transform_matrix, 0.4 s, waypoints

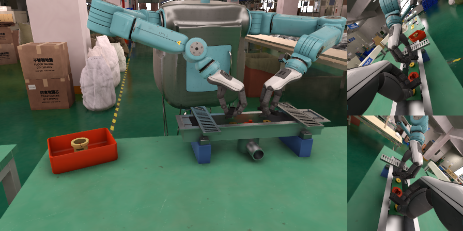R 462 -59 139, -4 10 -99, 61 79 6, 12, tips 15 33 124, 21 59 125, 4 60 125. L 485 63 138, -8 -8 -99, -30 95 -5, 12, tips 15 -33 124, 21 -60 126, 4 -61 125. Base. Camera 1185 -458 438, -90 26 -36, 28 96 -1
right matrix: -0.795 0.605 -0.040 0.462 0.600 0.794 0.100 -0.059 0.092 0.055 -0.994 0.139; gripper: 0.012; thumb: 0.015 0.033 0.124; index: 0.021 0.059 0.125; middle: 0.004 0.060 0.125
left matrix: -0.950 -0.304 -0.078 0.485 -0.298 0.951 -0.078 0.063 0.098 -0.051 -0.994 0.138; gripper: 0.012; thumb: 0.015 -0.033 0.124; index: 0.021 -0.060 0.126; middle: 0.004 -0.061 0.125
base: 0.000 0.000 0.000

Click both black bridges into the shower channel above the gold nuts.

right matrix: -0.935 0.348 -0.066 0.473 0.342 0.935 0.091 -0.055 0.093 0.063 -0.994 0.135; gripper: 0.000; thumb: 0.017 0.049 0.119; index: 0.020 0.048 0.121; middle: 0.004 0.055 0.123
left matrix: -0.995 0.002 -0.097 0.493 0.007 0.999 -0.045 0.055 0.097 -0.046 -0.994 0.135; gripper: 0.000; thumb: 0.017 -0.052 0.118; index: 0.020 -0.047 0.121; middle: 0.005 -0.055 0.123
